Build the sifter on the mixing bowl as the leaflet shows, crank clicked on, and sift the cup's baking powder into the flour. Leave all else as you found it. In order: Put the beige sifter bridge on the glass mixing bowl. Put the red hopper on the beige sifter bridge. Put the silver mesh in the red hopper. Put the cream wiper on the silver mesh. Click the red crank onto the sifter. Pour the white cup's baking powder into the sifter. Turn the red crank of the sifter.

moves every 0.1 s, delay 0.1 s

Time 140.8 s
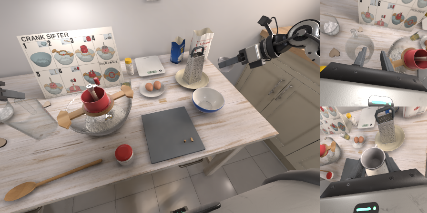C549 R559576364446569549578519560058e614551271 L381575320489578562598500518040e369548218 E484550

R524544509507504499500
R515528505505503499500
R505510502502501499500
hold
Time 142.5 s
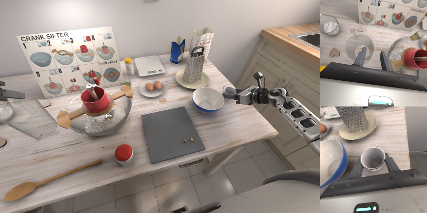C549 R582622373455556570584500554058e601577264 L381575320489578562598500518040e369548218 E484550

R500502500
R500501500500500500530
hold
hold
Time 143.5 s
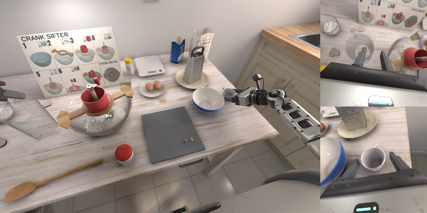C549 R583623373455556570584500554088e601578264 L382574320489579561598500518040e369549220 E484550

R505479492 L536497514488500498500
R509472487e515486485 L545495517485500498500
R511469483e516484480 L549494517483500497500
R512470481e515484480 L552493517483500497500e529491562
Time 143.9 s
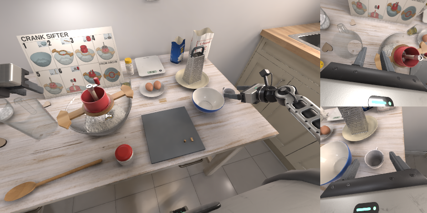C549 R585614369456556570584499554088e606573259 L396573326492588546598500518040e375553239 E484550

R511475482 L552493517483500497500e528479556
R509482486 L552493518483500497500e529469551
R505489491 L550493518483500497500e532464546
R502495496 L547495516484500497500e534465539
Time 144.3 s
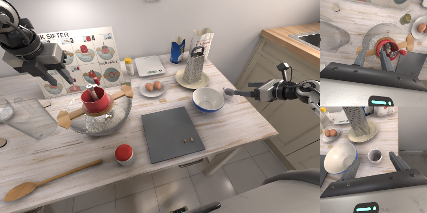C549 R590603362456556570584499554088e611567252 L419570334496597522598500518040e387545264 E484550

R501499499 L541496514487500497500e533469531
L529498510491500498500e526474522
L518499506494500499500e517483512
L508500503e508492505
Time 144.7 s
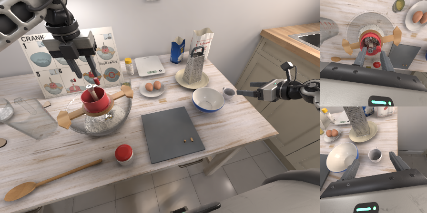C549 R590602361455556570584500554088e611567250 L436568339499600502598501518040e401532278 E484550

hold
hold
L500500500
hold
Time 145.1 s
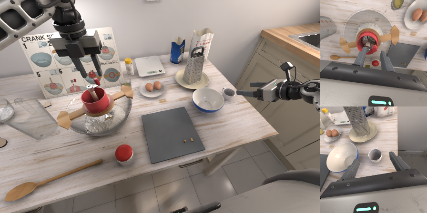C549 R591602361455556570584500554088e611567251 L438569340500600500598500518040e403530280 E484550

hold
L500503500
L501506500
L502510500
L502512500500500499500
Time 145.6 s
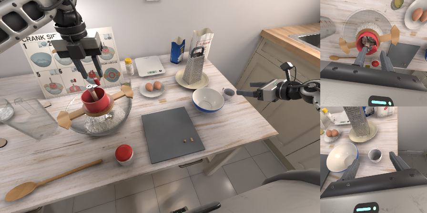C549 R591602361455556570584500554088e611567251 L438570340500600500598500518040e403531279 E484550

L502513499
L500512499
L500509500
L500506500
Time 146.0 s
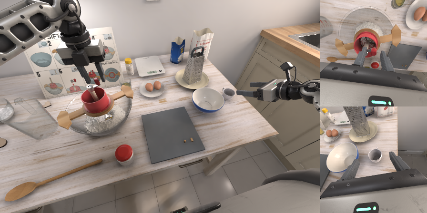C549 R591602361455556570584500554088e611567251 L439576340500600500598500518040e402534279 E484550

hold
hold
L500500500500500500460
hold
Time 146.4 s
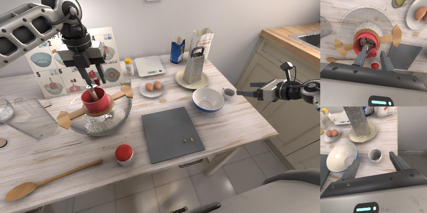C549 R590602361455556570584500554088e611567251 L439577340500600500598500518038e402534279 E484550

hold
R500500500
hold
hold
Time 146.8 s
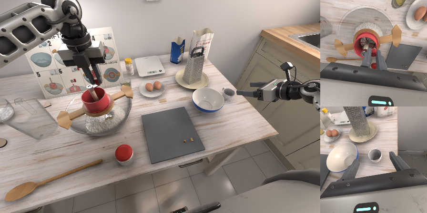C549 R590602361455556570584500554088e611567251 L439576340500600500598500518015e402534279 E484550

hold
hold
L501501499500506500500
L502501497500514500500
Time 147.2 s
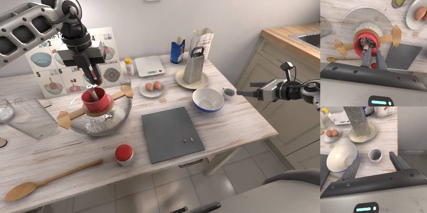C549 R590602361455556570584500554088e611567251 L439576340500600500599500517015e402534279 E484550

L504501495500525500500
L504501493500534500500
L504501490500543499500
L503501488500548499500
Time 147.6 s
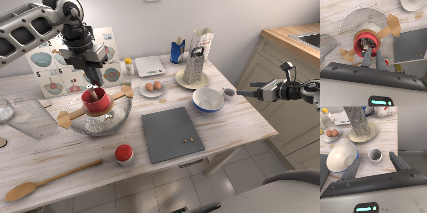C549 R590602361455556570584500554088e611567250 L440576337500600500597500476015e402534279 E484550

L500501486500551500500
L498501487499551500500
L495501488499551499500
L493501489499551499500
